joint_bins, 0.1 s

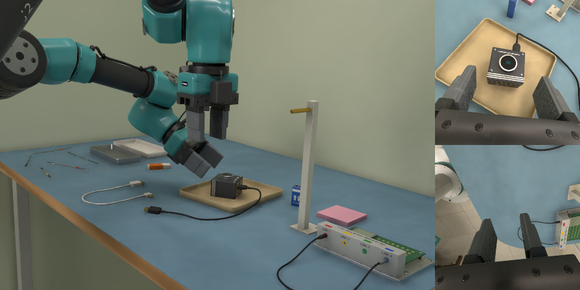R joints -13 31 104 -25 52 -34, 607 -198 1001, 0 -1 -100, 90 -43 0, 36. L joints -12 77 35 39 58 91, 848 -74 872, 14 -81 -56, -99 -17 0, 82. Camera -148 -612 1173, 87 45 -22, 47 -88 4

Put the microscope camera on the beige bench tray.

128 128 128 128 128 128 97 128 122 132 127 130 129 222
